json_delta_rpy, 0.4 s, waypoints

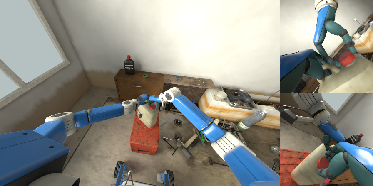R 597 -16 510, 0 -1 -100, 58 81 0, 35, tips 16 21 124, 22 71 125, 4 71 125. L 647 37 502, 47 -27 -84, -73 42 -55, 0, tips 15 -42 124, 21 -56 125, 4 -56 125. Base. Head 9 44. Camera 134 13 1099, 71 11 -70, 15 -99 0

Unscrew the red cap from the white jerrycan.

{"right": {"position": {"x": 0.9, "y": 0.0, "z": -0.5}, "rotation": {"roll": 0.4, "pitch": 0.4, "yaw": 50.3}, "grip": 0.21, "thumb": {"thumb_x": 1.3, "thumb_y": 31.1, "thumb_z": -10.0}, "index": {"index_x": -2.0, "index_y": -21.8, "index_z": -7.0}, "middle": {"middle_x": 0.6, "middle_y": -11.4, "middle_z": -3.9}}, "left": {"position": {"x": -0.1, "y": 0.0, "z": 0.7}, "thumb": {"thumb_x": 0.5, "thumb_y": -4.1, "thumb_z": -1.1}, "index": {"index_x": 0.0, "index_y": 0.6, "index_z": -0.2}, "middle": {"middle_x": 0.0, "middle_y": 0.2, "middle_z": 0.0}}, "base": {"forward": 0.0, "left": -0.1, "turn_left": 0.0}}
